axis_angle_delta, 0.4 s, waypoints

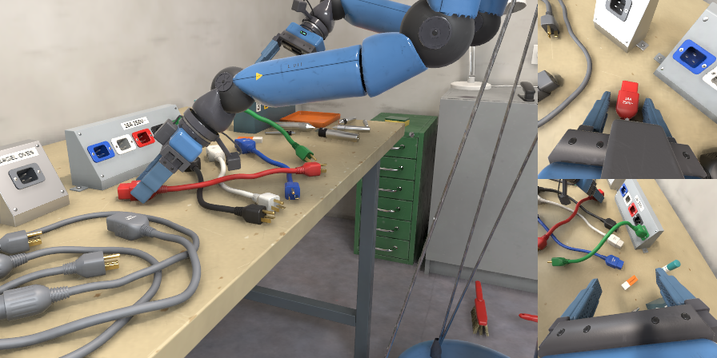R 546 -47 165, 34 64 -69, 92 -7 39, 94. L 534 396 21, 54 45 -71, 64 -77 0, 58. Camera -82 947 291, 52 -79 -31, -84 -55 -1

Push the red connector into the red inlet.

right position: 0.0 0.0 0.0; rotation: -0.06 -0.86 0.51 0.1
left position: 0.0 0.0 0.0; rotation: -0.63 0.75 -0.18 0.1; gripper: 1.9
